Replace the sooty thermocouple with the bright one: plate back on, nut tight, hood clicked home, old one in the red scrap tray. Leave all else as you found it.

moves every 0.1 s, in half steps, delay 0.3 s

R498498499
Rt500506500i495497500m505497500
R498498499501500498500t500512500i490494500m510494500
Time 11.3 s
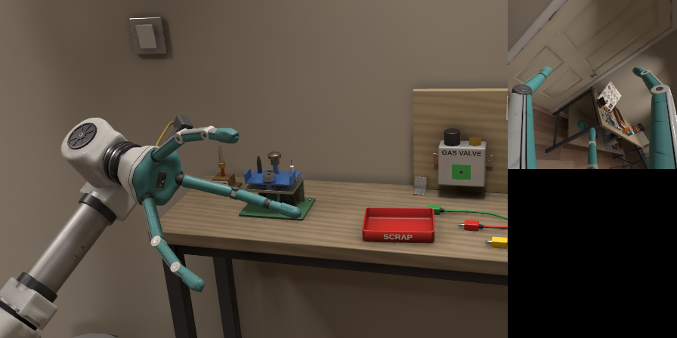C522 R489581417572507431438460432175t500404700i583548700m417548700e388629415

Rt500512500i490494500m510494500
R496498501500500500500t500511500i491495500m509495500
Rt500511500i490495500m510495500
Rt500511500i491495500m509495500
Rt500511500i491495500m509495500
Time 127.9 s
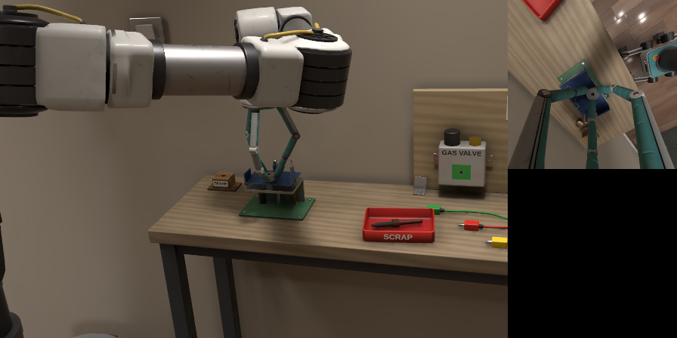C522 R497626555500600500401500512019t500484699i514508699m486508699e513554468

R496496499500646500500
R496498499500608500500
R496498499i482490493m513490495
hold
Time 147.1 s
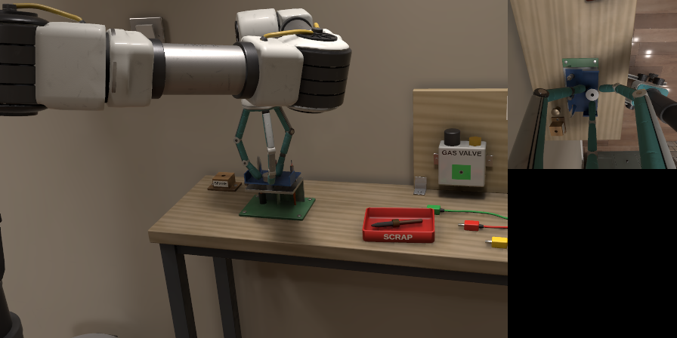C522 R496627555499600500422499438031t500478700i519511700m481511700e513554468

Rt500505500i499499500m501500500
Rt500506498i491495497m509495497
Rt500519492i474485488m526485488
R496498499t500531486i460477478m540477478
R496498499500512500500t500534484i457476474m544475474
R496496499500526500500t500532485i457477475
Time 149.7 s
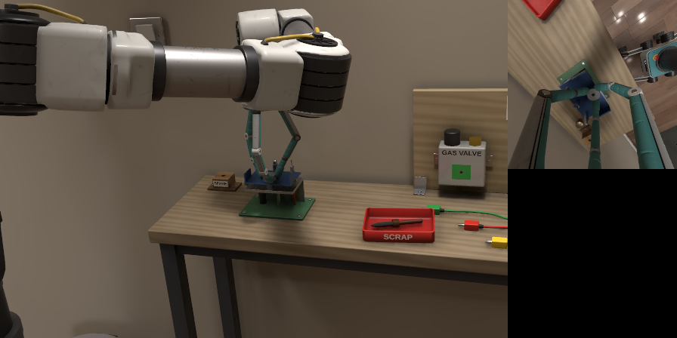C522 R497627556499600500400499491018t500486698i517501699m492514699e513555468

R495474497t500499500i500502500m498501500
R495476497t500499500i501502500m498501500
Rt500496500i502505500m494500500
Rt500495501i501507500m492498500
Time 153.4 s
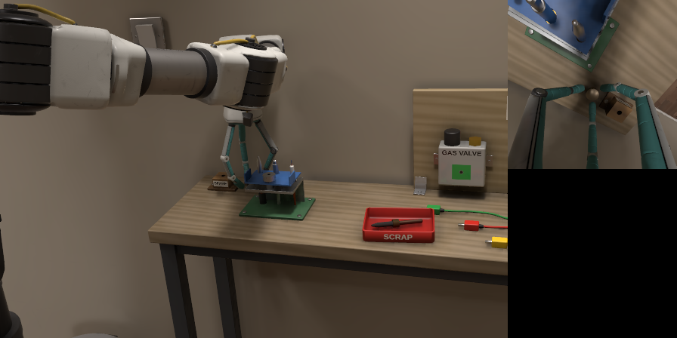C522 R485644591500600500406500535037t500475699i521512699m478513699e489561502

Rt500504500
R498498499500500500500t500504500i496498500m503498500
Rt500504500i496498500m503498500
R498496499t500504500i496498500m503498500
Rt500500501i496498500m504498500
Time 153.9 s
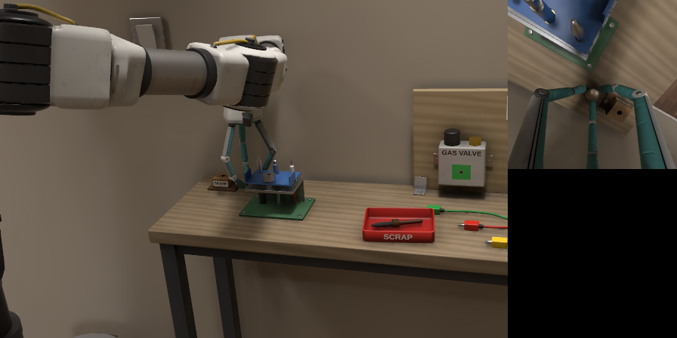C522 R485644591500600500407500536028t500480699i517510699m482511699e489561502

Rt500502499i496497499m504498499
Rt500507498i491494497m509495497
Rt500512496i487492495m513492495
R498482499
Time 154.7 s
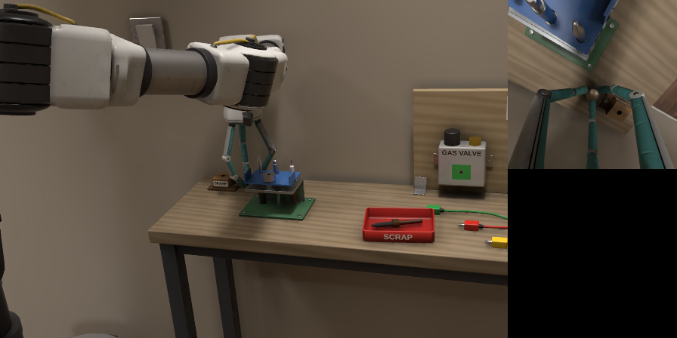C522 R485642591500600500407500536022t500483699i515509699m485509699e489560502

R505354482
R519372457
R538404425
R556444400
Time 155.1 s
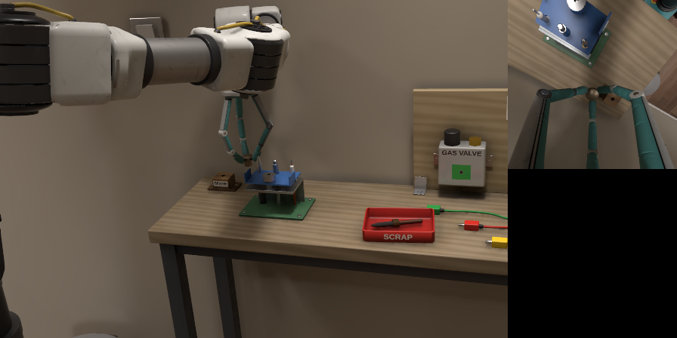C522 R485623590500600500406500535022t500483699i514509699m485509699e493551501

R564476385
R558496393
R546510411
R531510438
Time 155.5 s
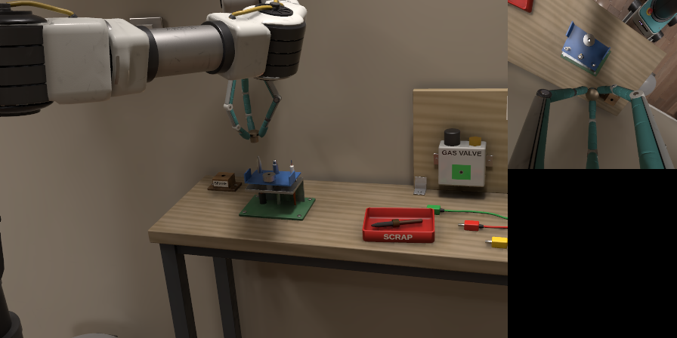C522 R493611577500600501407500535022t500483699i514509699m485509699e504547488

R516508467
hold
hold
hold
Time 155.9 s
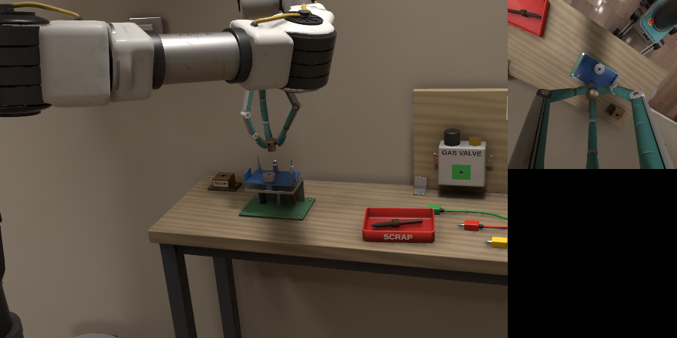C522 R500613566500600501406500535022t500483699i514509699m485509699e510549477

hold
R497506497501500498500
R497514497503500497500
R496520495
R497520497504500499500
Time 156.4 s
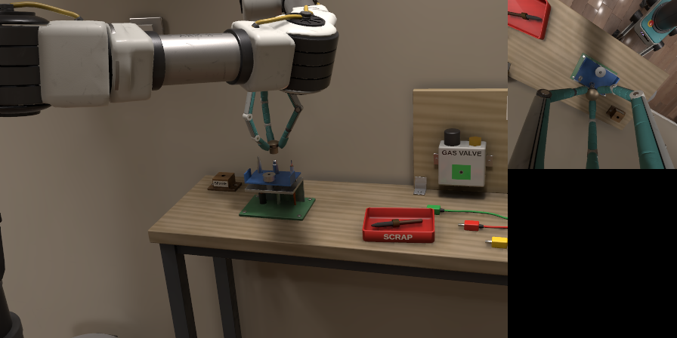C522 R500613565500600500406500535022t500483699i514509699m485509699e510549477

R498518499
R498516499
R498514499
R498514499
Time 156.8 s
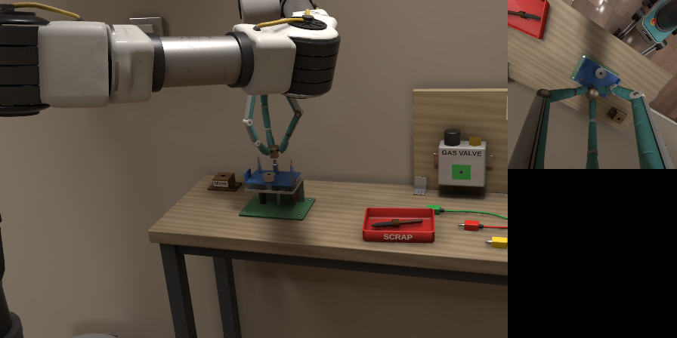C522 R500616565501600502407500535022t500483699i514509699m485509699e511551475

hold
hold
hold
Rt500505499i494496498m506496498
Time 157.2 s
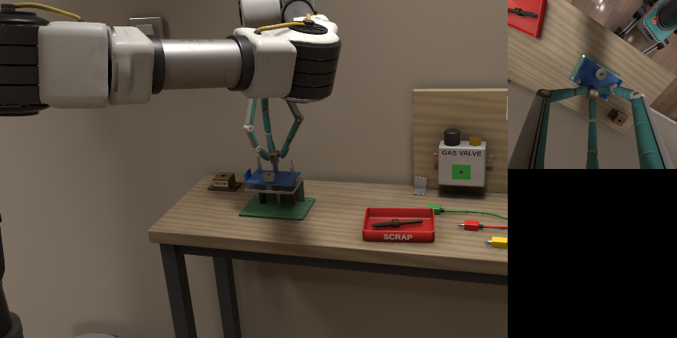C522 R500619565501600502406500535022t500483699i514509699m485509699e511552475

R498500501500502500500t500499500i500500501m501500500
Ri501500500m499501500
R498498501500500500500t500499500i501501500m499501500
R498482501498500501500t500498500i501501499m498501500
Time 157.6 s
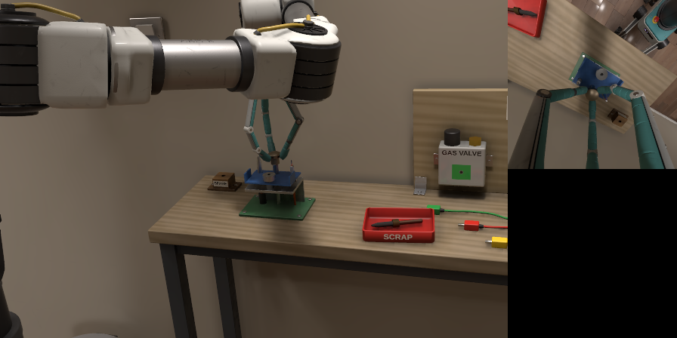C522 R500619565501600502406500535022t500482699i514509699m484509699e511552475

R498464501496502501500t500497500i502501500m498501500
R499462502i502501500m498501500
Ri503501500
Rt500499500
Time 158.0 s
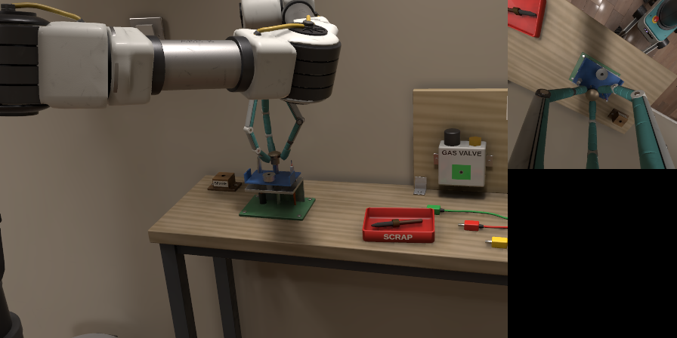C522 R500619565501600502407500536027t500480699i516510699m482511699e511551475

hold
hold
R496496499
hold
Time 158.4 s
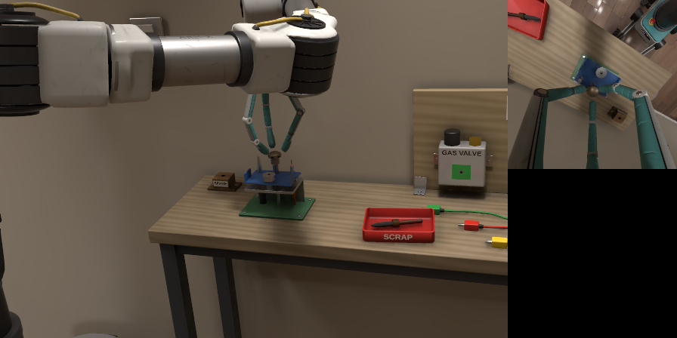C522 R500615565500600501407500537032t500478699i519511699m481512700e510550476

Rt500502500i498499500m502498500
R498498499500502500500t500508500i493496500m507496500
Rt500501500i499499500m501499500
Rt500511497i485491495m515491495
R498496499500500500500t500502500i498499500m502499500
Rt500502501i498499501m502499501
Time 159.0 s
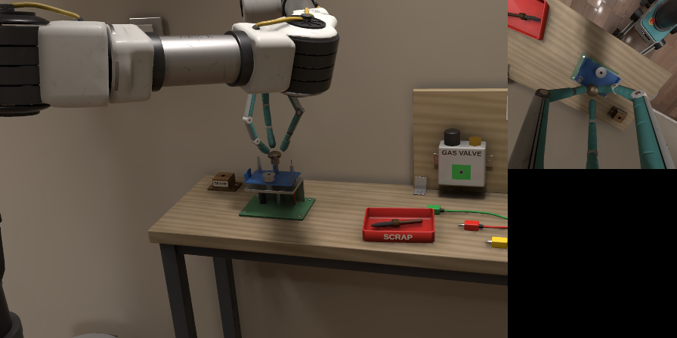C522 R500615565500600501407500537022t500483699i515509699m485509700e510550476

R496498499t500500502i502501503m498501503
R496500499t500512496i485491494m515491494
R496504499t500528488i466480482m534480482
Rt500498501i503502501m497502501
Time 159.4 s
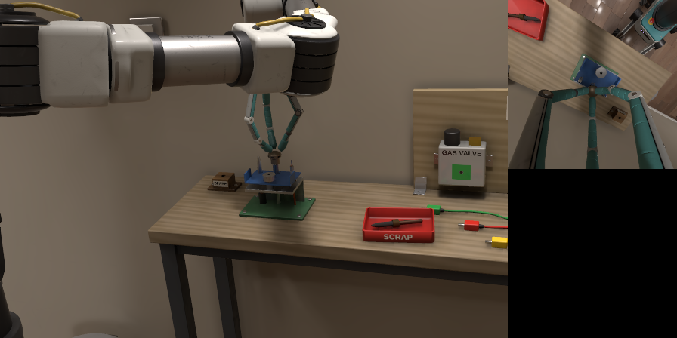C522 R500615565500600501407500537014t500486699i511507699m489506700e510550476

R496502501500502500500
Ri506504503m494504503
Rt500498501m497502501
hold
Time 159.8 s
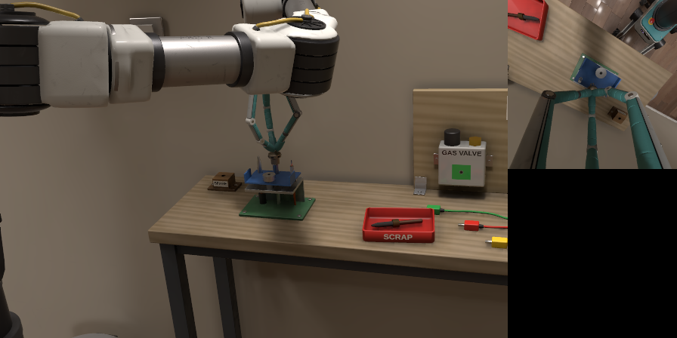C522 R500616565500600501407500538005t500490699i507504698m493504698e510550476

hold
R498500499
R498506499
R498512499
R498516499
R498520499
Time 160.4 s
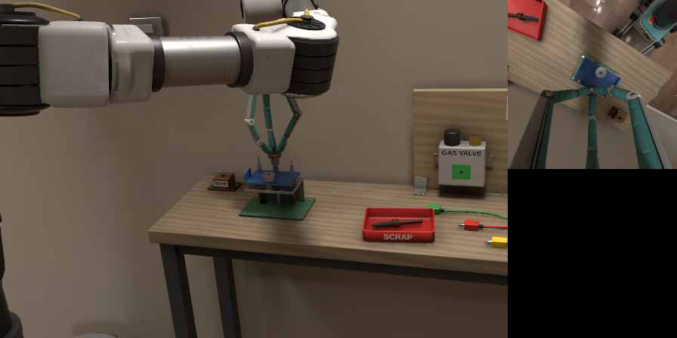C522 R500616565500600501408500538010t500488700i510506700m490506699e510550476

R498526499i500501501
R498530499
R499532498t500501500m500501501
Rt500503499i497499499m504499499
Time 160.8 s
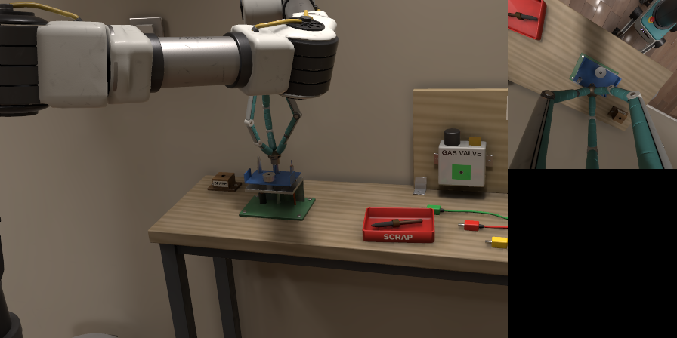C522 R500616565500600501408499538010t500488699i510505699m490505699e510551476

R499530498t500508497i491495497m510495496
Rt500514495i484491494m517491493
Rt500521492i475486489m525486488
Rt500530487i464480482m536480481
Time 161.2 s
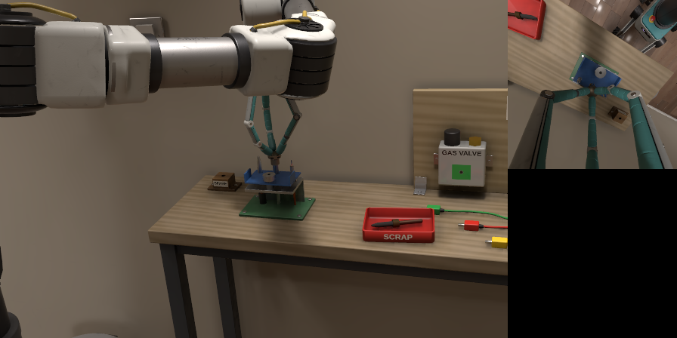C522 R500617565500600501408500538011t500488699i510505698m490505698e510551477

Rt500531486i462479480m537479480
R499498502500500500500m528484483
R499486502498500501500t500509496i482490492m511493494
R498470499501498498500t500476504i516509503m478512505
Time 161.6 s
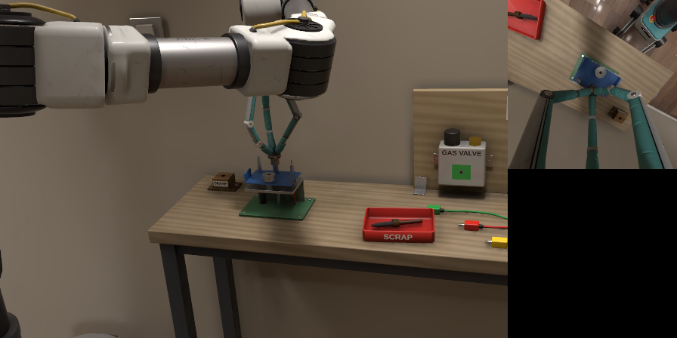C522 R500617565500600501408500538000t500493696i506504696m500500694e510551477

R491446482512490491500t500457505i540523504m454526506
R482424457524480481500t500454503i542524503m454528505
R475422438536470473500
R472434429542466470500
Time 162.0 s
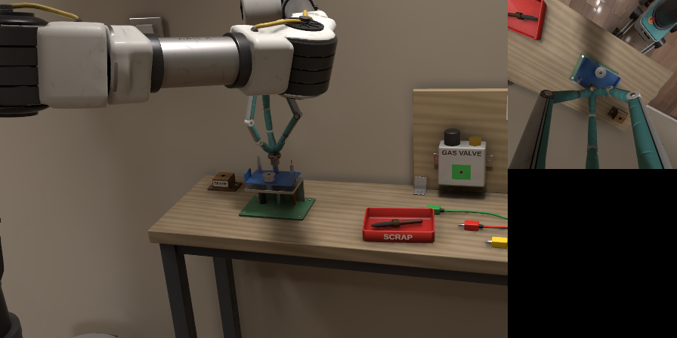C522 R500615565500600501407500538017t500481698i512507697m490505696e511549476

R469448425545462469500
R467454426545462467500
R467456426545462467500
R467456426545462467500
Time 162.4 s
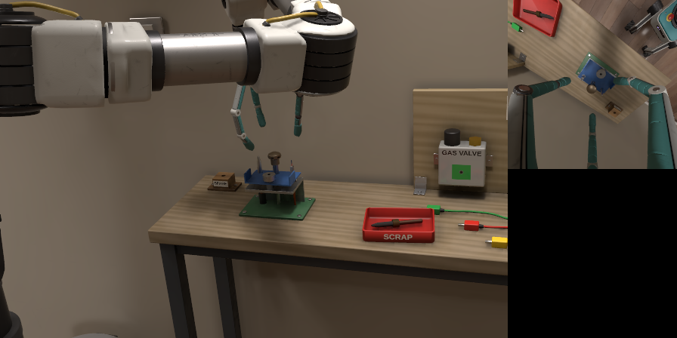C522 R498604558513597521403507524099t500444699i548528699m452528699e518546457

R470458429543462469500
R472460435540466471500
R477472454528474480500
R485482475
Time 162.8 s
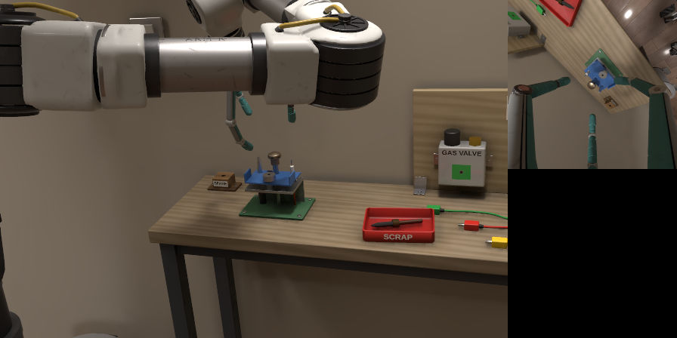C522 R495596548522585548403521508099t500444699i548528699m452528699e521545434

R492492492
hold
hold
hold
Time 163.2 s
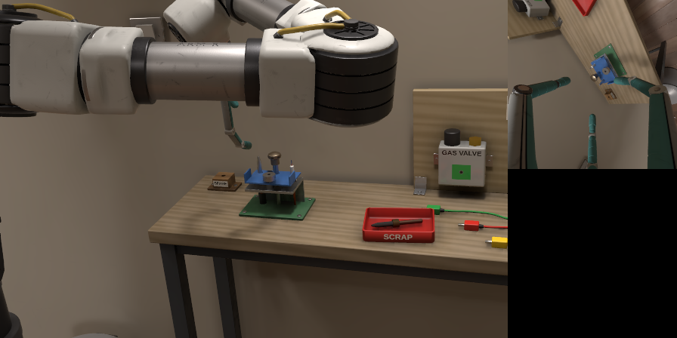C522 R492591542523574563405531499099t500444699i548528699m452528699e520544421

hold
hold
hold
hold
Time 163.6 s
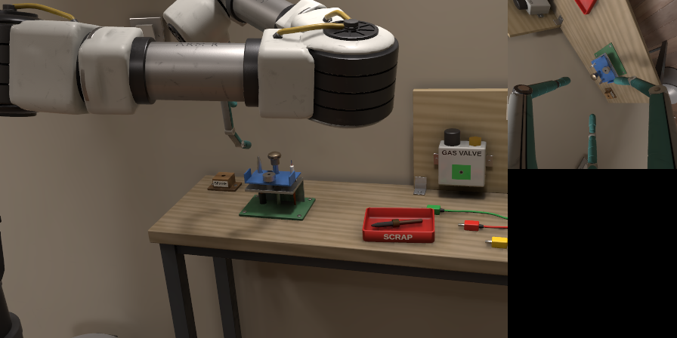C522 R492591542523574563405531498099t500444699i548528699m452528699e520543421

hold
hold
hold
hold
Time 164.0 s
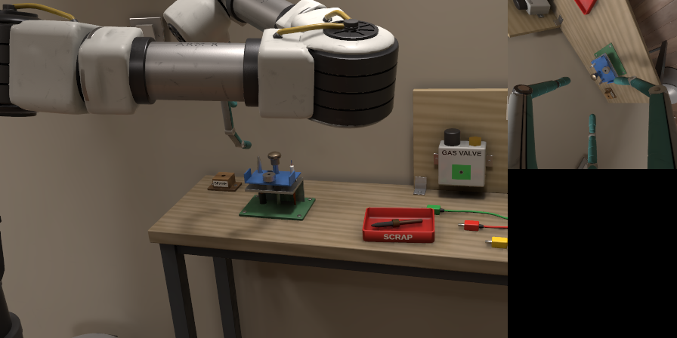C522 R492591542523574563405531498099t500444699i548528699m452528699e520543421

hold
hold
hold
hold
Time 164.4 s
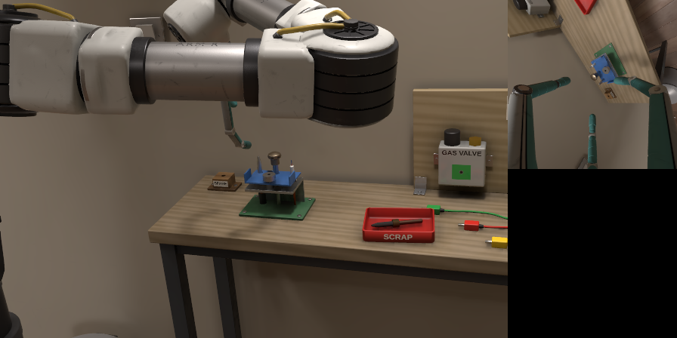C522 R492591542523574563405531498099t500444699i548528699m452528699e520543421

done
